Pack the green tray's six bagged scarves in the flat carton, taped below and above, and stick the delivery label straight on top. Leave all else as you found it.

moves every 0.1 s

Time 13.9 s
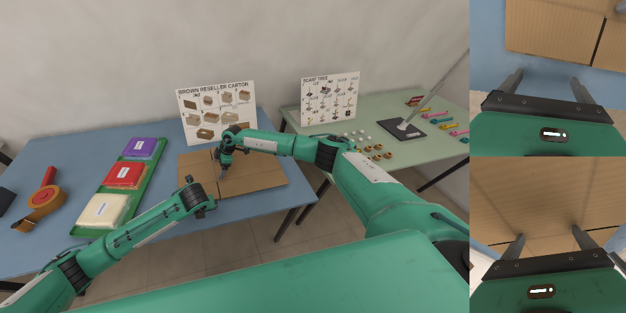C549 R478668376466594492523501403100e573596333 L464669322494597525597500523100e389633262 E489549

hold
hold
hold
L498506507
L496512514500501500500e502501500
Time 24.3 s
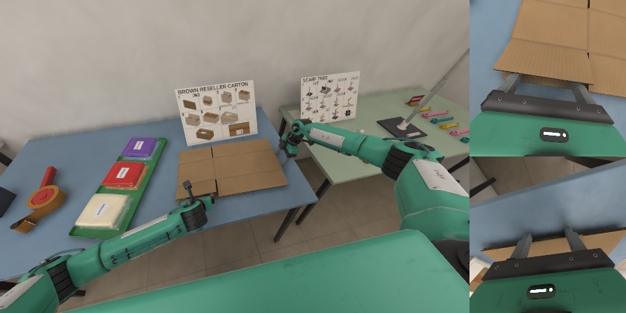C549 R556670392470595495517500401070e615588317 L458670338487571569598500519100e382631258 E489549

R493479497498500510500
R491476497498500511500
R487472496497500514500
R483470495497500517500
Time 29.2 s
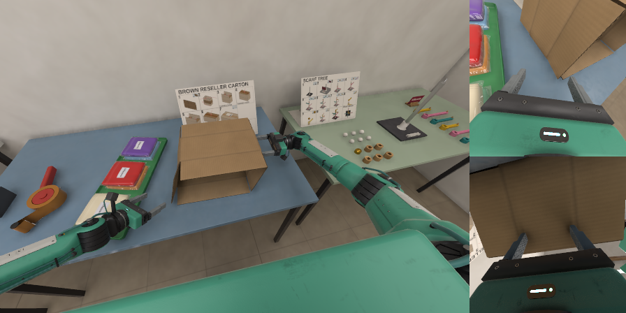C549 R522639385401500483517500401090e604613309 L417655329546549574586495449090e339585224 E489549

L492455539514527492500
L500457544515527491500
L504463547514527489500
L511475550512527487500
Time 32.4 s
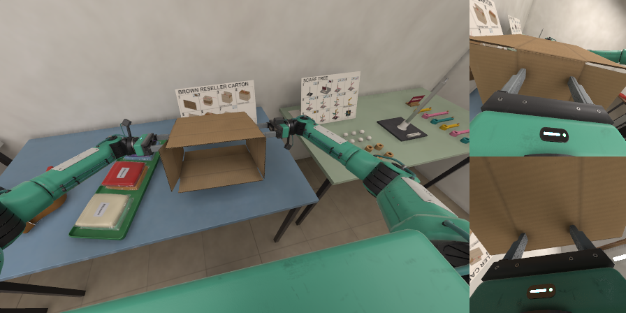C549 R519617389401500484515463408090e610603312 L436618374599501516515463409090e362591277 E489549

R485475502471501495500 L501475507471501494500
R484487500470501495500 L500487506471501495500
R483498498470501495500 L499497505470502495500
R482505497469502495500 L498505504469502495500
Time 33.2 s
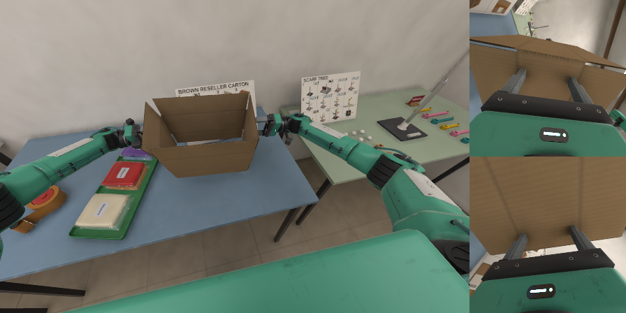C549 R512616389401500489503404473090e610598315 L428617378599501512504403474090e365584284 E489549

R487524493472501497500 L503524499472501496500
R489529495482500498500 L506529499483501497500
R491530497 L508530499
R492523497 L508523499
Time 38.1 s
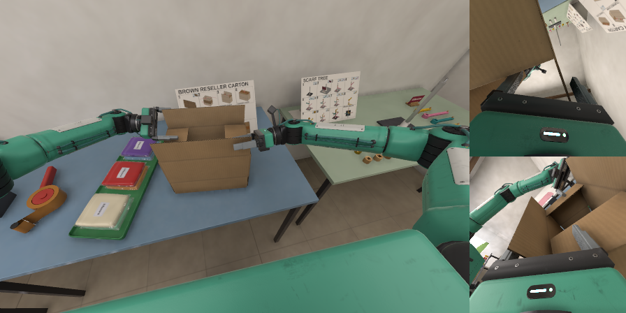C549 R497607357402514489498552586100e625572313 L442608383599514510498449586100e368567292 E489549

R499504505492501498493 L500504493508501502494
R500501505491501498500 L500502491508501502500
R500501505492501499494 L500501492508501501493
R500501506492501499500 L500502493508501501500e498500498
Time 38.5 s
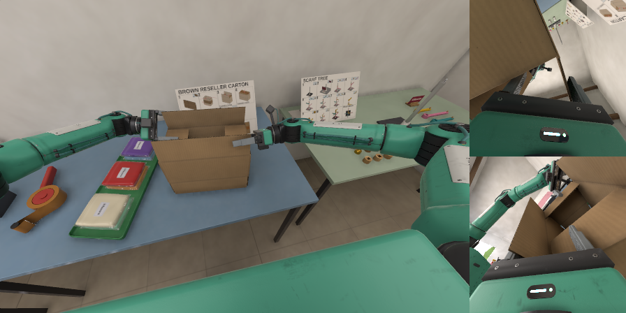C549 R496607360402514489500560580086e624571315 L443608381598514511500440580086e366567290 E489549

R500502507491501499492 L500502493508501501493
R500502507492502499500 L500502492508501501500
R500503507492502498490 L500503491508501502490
R500503508492502498500 L500503490508502502500
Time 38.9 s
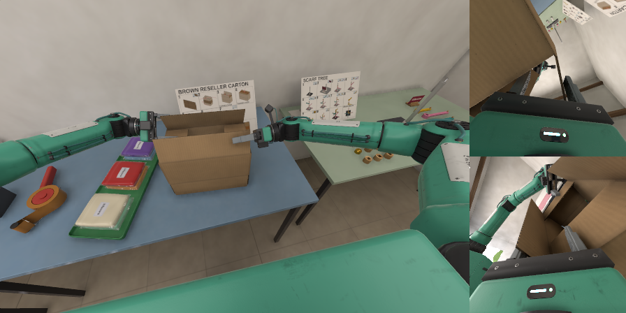C549 R496607362402514488500568573070e622570317 L443608379598514512501432573070e364567288 E489549

R499504508493502498490 L500504491507502501490
R500504508493503498490 L501505491507503501490
R500505508493503498491 L501506491507503502491
R500505508493503499500 L501506491506502502500
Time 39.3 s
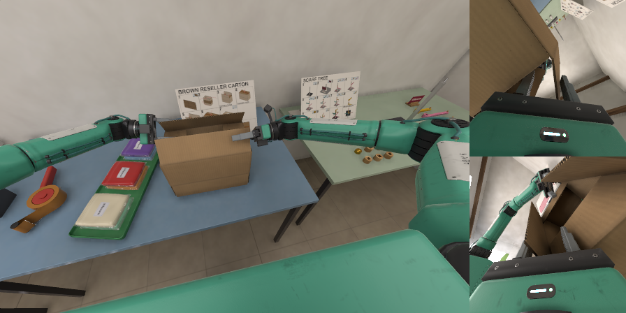C549 R496608364402514488502574567054e621570318 L443609376598514512502425566054e362568287 E489549

R500506507494502499490 L501507492505502501489
R501506507495502498500 L501507492504502501500
R501507507496502498490 L500507493503501502488
R502507507497502499490 L499507493503501502500
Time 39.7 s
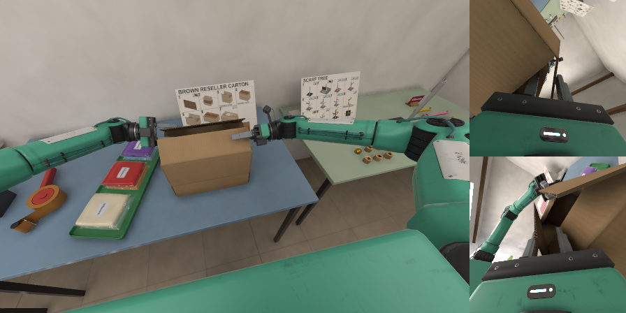C549 R496609366402513488503578562035e619570319 L443610374598514512504422562035e361569285 E489549

R502506505498501499490 L498507494502501501488
R502507506500501499490 L498507494499501501500
R502507505503501499484 L498507494496501500487
R503506505506501499500 L498506494493500500500
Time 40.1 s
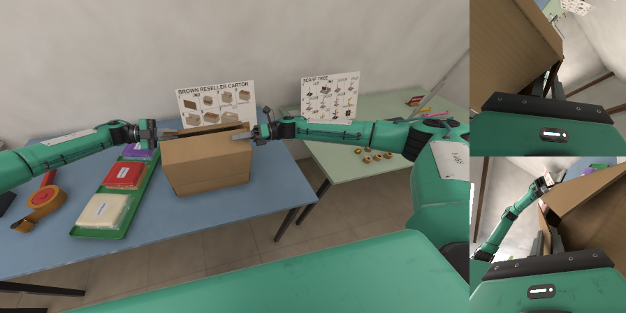C549 R496610368402513488502577563017e618571320 L443611373599513511503423564016e361570284 E489549

R503505505507500499500 L498506495493500501500
hold
R502505503501501498504 L498505497499501502505
R502504502497502497500 L499504498502501502500
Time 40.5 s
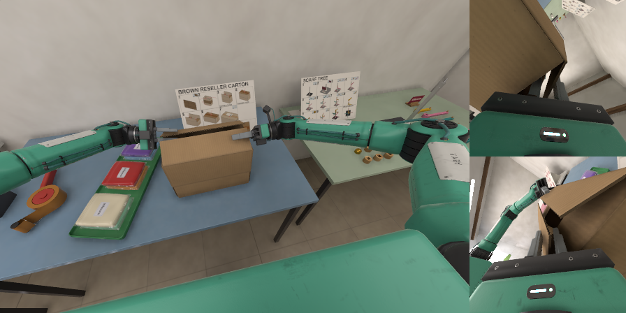C549 R496610368401512488501575566023e618572320 L443611372599513512502424565023e360570284 E489549

R501501499495502497516 L499501500504502503515
R501498497496502497500 L499499502504502502500
R502496495499501498516 L499497504501501502516
R503492493502500499500 L498492506497500501500
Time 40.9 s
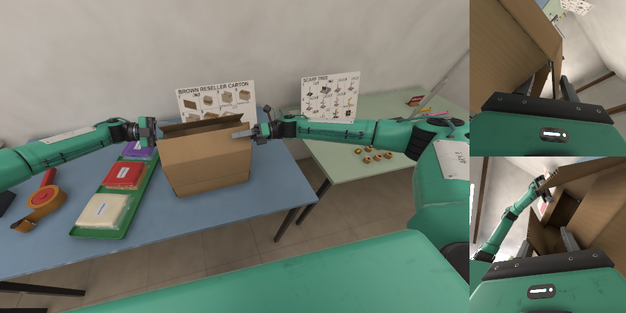C549 R496608367402513489503578563055e619570319 L443609374598514510504422563054e361569285 E489549

R506490493505500500516 L495490505494499500517
R509486491508499500500 L491485507493499499500
R518485493508499500508 L482486505492499499508
R529486495507499501500 L471486503493499500500e498489499
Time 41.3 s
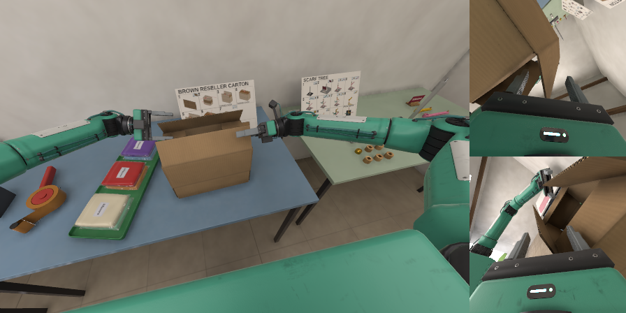C549 R501602363402514489502571570078e624567315 L438604376598514511502430571078e361566285 E489549

R539490498506500501504 L461489499495499500503e495491495
R546492500505500501500 L454491496497500499500e495495495
R540494502 L460494495497500499500
R521497501501499500500 L478497497
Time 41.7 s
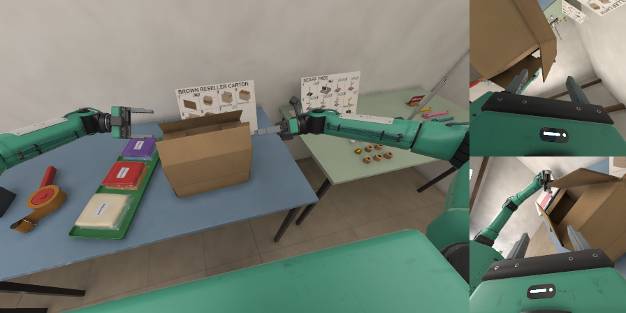C549 R518600364402514490502567574082e634564306 L420601376598514511501434575081e358562282 E489549

R505499500 L495499499
hold
hold
R500499498
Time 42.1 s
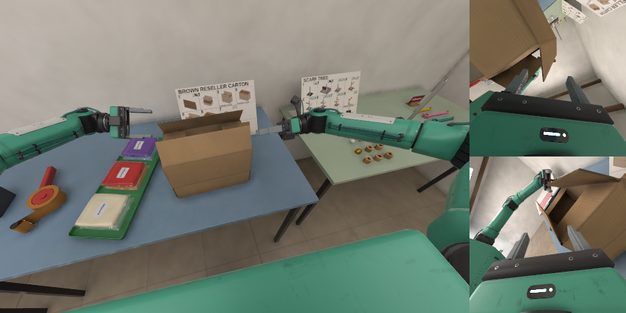C549 R519600364402514489501567575082e634564305 L420601376598514511501434575081e358562282 E489549

R499497500500501500478 L499499497500500501500
R493481515501511502500 L489499491500500508500
R486462532503522505500 L477499484499501516500
R484452540504527505500 L470497479498501519500
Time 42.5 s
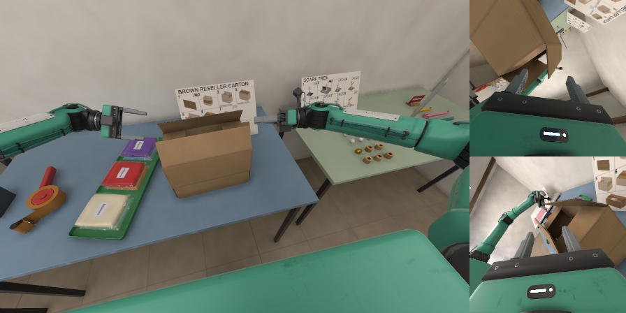C549 R515590373401510510514565575060e635564304 L414601372595529510512436576081e355557278 E489549

R484451541503528505500 L469498478498502520500
R484451542502527504500 L469499479498502520500
R485454542501526502500 L470499480498501520500
R477460539498525501500 L469498480498500521500e494471484
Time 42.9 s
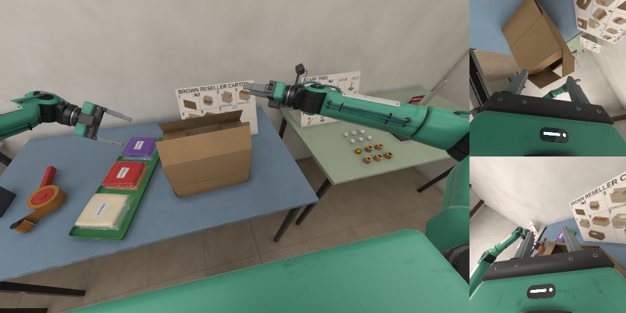C549 R508570392412505547539565566060e632561308 L400601363582556507531444577081e349546270 E489549

R467470534496524500500 L468497480499499521500
R456484527494521496500 L468497480500499521500
R448496521491519493500 L468498479499499521500e493486481
R444501517490518491500e436470541 L468497480500498521500e492491478
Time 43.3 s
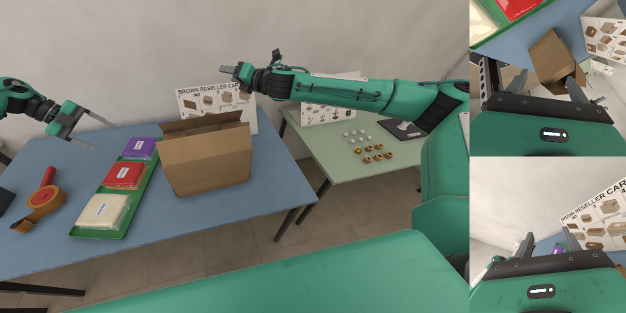C549 R489564404430516570560567544060e615551324 L386600355561579509545457578081e346536260 E489549

R444504517489518488500 L467497480501497521500e491495476
R445505516488519485500 L467496481502496520500e491497475
R448504514487519482500 L468495481504495519500e491500475
R454510503484518478500 L468494481505494519500e491502472
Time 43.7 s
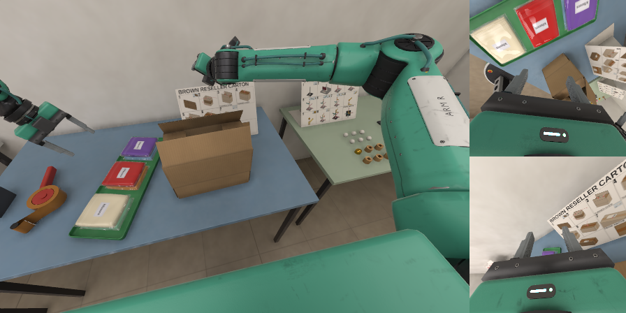C549 R466567411458543580582556512060e582534337 L371598347534593516551467579081e342535247 E489549

R462517488481515474500 L469495482505494518500e493500474
R473524471477511472500e424485499 L481496488504496512500
R484530459475506473500e438497497 L495497496
R490533455472503476500e446504496
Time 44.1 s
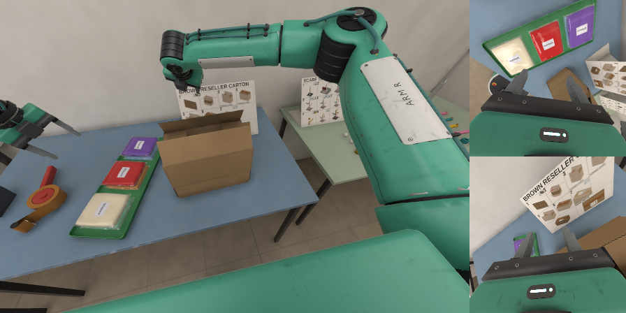C549 R455578399492579561597520487060e551525337 L364597344520595523551470580081e340535239 E489549

R492528457472502478500
R494517470481501486500
R498505487492501495500
R502499497
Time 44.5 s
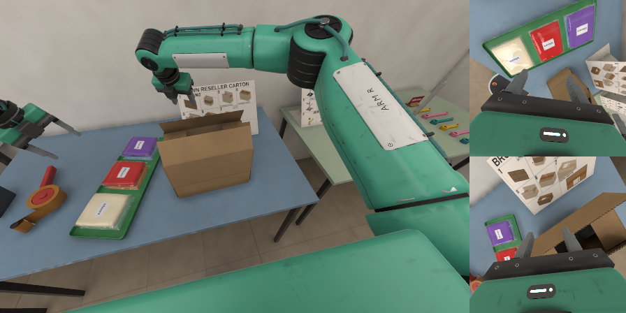C549 R453585389507591541598500482060e538528336 L364597344520595522551470580081e340535239 E489549

hold
hold
hold
R501500500
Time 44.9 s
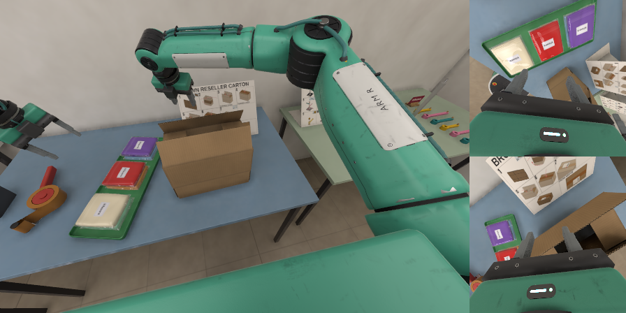C549 R453585389507591541598500482060e537528336 L364597344520595522551470580081e340535239 E489549

L501500500
hold
hold
hold
hold
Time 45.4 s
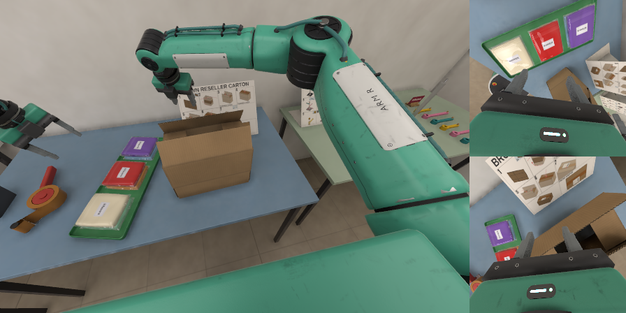C549 R453585389507591541598500482060e537528336 L364597344520595522551470580081e340535240 E489549

B501501502
B506507508
B512516518
B519525529
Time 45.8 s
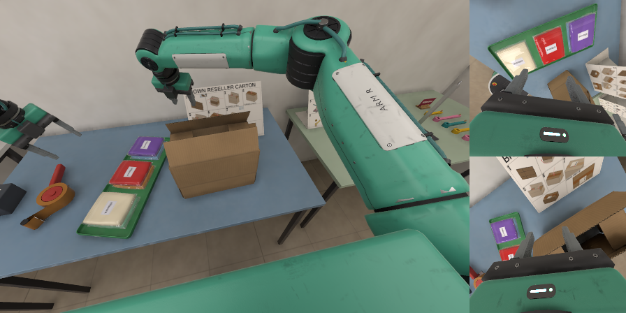C549 R452585389507591541598501482060e538528335 L363597345520595522552471580081e339535241 E488549

B525532538
B530539546
B533545553
B536550558
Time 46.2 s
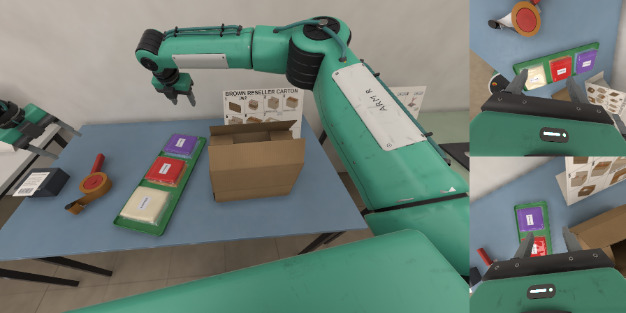C549 R452585389507591541598500482060e542528333 L364597344520595522551471581081e343535241 E489549

B538553561
B539554563
B539554563
R502499499 B537552561
